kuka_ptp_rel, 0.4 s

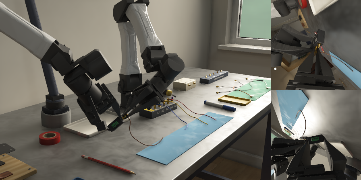R joints 49 -3 129 21 61 -97, 275 13 69, -5 68 -74, -45 -67 -59, 45. L joints 20 -6 145 -1 33 14, 268 69 77, 7 -91 -41, 52 38 -76, 9. Camera 920 -606 417, -65 71 -27, 74 67 0

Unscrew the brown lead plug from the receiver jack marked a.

R: PTP_REL {A1 0.00, A2 0.00, A3 0.00, A4 0.05, A5 0.02, A6 0.00}
R: GRIP(34.6)
L: PTP_REL {A1 7.44, A2 -2.84, A3 -10.00, A4 24.52, A5 26.36, A6 32.81}
L: GRIP(3.0)
